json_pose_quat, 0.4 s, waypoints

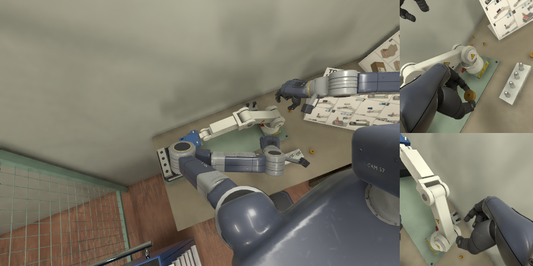R 403 -130 362, 0 0 -100, 91 42 0, 21, tips 15 22 124, 15 72 126, 7 43 74, -10 40 66, -22 39 60. L 281 -40 216, -2 -4 -100, -85 52 0, 11, tips 15 -28 124, 15 -63 125, 6 -45 63, -11 -42 56, -22 -42 51. Base. Camera 98 245 1065, 41 -3 -91, -34 -93 -13
{"right": {"position": [0.403, -0.130, 0.362], "rotation": [0.002, 0.537, 0.844, 0.001], "gripper": 0.021, "thumb": [0.015, 0.022, 0.124], "index": [0.015, 0.072, 0.126], "middle": [0.007, 0.043, 0.074], "ring": [-0.010, 0.040, 0.066], "little": [-0.022, 0.039, 0.060]}, "left": {"position": [0.281, -0.040, 0.216], "rotation": [0.018, 0.488, -0.872, 0.013], "gripper": 0.011, "thumb": [0.015, -0.028, 0.124], "index": [0.015, -0.063, 0.125], "middle": [0.006, -0.045, 0.063], "ring": [-0.011, -0.042, 0.056], "little": [-0.022, -0.042, 0.051]}, "base": [0.000, 0.000, 0.000]}

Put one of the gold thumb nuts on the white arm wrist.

{"right": {"position": [0.403, -0.129, 0.363], "rotation": [0.002, 0.537, 0.844, 0.000], "middle": [0.006, 0.044, 0.073], "little": [-0.021, 0.039, 0.060]}, "left": {"position": [0.344, 0.070, 0.284], "rotation": [0.018, 0.489, -0.872, 0.010], "gripper": 0.000, "thumb": [0.016, -0.042, 0.120], "index": [0.017, -0.048, 0.121], "middle": [0.006, -0.045, 0.062], "ring": [-0.011, -0.042, 0.057]}}
